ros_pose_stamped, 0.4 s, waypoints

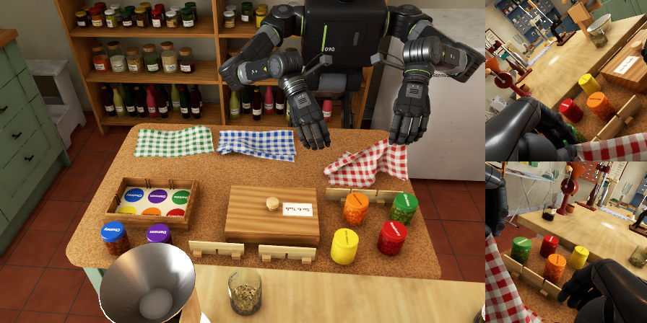R 679 -105 982, 13 38 -92, 96 17 21, 26, tips 15 26 125, 22 67 126, 4 67 125, -12 68 122, -27 70 109. L 705 70 1013, 23 -6 -97, -94 25 -24, 0, tips 17 -45 122, 23 -56 126, 4 -53 124, -13 -50 122, -28 -51 109. Base. Camera 1471 -218 1590, -75 -10 -66, -10 99 -3
right_pose: {position: {x: 0.6789, y: -0.1047, z: 0.9815}, orientation: {x: -0.613, y: -0.763, z: -0.192, w: 0.067}}
right_gripper: {position: 0.0260}
right_thumb: {thumb_x: 0.0147, thumb_y: 0.0260, thumb_z: 0.1246}
right_index: {index_x: 0.0215, index_y: 0.0668, index_z: 0.1263}
right_middle: {middle_x: 0.0037, middle_y: 0.0671, middle_z: 0.1254}
right_ring: {ring_x: -0.0124, ring_y: 0.0679, ring_z: 0.1217}
right_little: {little_x: -0.0275, little_y: 0.0697, little_z: 0.1090}
left_pose: {position: {x: 0.7051, y: 0.0703, z: 1.0133}, orientation: {x: -0.603, y: 0.788, z: -0.096, w: 0.074}}
left_gripper: {position: 0.0000}
left_thumb: {thumb_x: 0.0169, thumb_y: -0.0455, thumb_z: 0.1224}
left_index: {index_x: 0.0231, index_y: -0.0557, index_z: 0.1256}
left_middle: {middle_x: 0.0040, middle_y: -0.0528, middle_z: 0.1241}
left_ring: {ring_x: -0.0128, ring_y: -0.0497, ring_z: 0.1218}
left_little: {little_x: -0.0278, little_y: -0.0512, little_z: 0.1091}
base: {forward: 0.0000, left: 0.0000, turn_left: 0.000}

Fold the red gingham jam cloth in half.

right_pose: {position: {x: 0.6783, y: -0.0957, z: 0.9608}, orientation: {x: -0.606, y: -0.747, z: -0.243, w: 0.128}}
right_gripper: {position: 0.0395}
right_thumb: {thumb_x: 0.0148, thumb_y: 0.0197, thumb_z: 0.1244}
right_index: {index_x: 0.0208, index_y: 0.0744, index_z: 0.1255}
right_middle: {middle_x: 0.0037, middle_y: 0.0743, middle_z: 0.1254}
right_ring: {ring_x: -0.0124, ring_y: 0.0750, ring_z: 0.1217}
right_little: {little_x: -0.0276, little_y: 0.0769, little_z: 0.1090}
left_pose: {position: {x: 0.7050, y: 0.0703, z: 1.0136}, orientation: {x: -0.604, y: 0.789, z: -0.093, w: 0.071}}
left_thumb: {thumb_x: 0.0190, thumb_y: -0.0689, thumb_z: 0.1102}
left_index: {index_x: 0.0201, index_y: -0.0392, index_z: 0.1182}
left_middle: {middle_x: 0.0046, middle_y: -0.0475, middle_z: 0.1215}
left_ring: {ring_x: -0.0128, ring_y: -0.0505, ring_z: 0.1218}
left_little: {little_x: -0.0276, little_y: -0.0526, little_z: 0.1091}
base: {forward: 0.0001, left: 0.0005, turn_left: 0.000}
